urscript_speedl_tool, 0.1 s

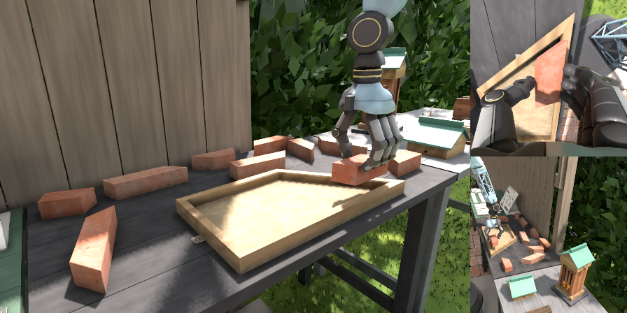R 296 245 684, 2 100 -1, 55 -2 -83, 48, tips 0 -37 176, 30 34 178, 0 34 178, -30 34 178. Base. Camera 363, -1 33 95, 100 4 0

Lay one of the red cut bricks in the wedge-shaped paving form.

speedl(in_tool([-0.002, -0.004, 0.074, -0.02, 0.03, -0.02]), a=5)
rq_move(200)
set_thumb([0.000, 0.000, 0.000])
set_index([0.000, 0.000, 0.000])
set_middle([0.000, 0.000, 0.000])
set_ring([0.000, 0.000, 0.000])
set_base([0.000, 0.000, 0.00])
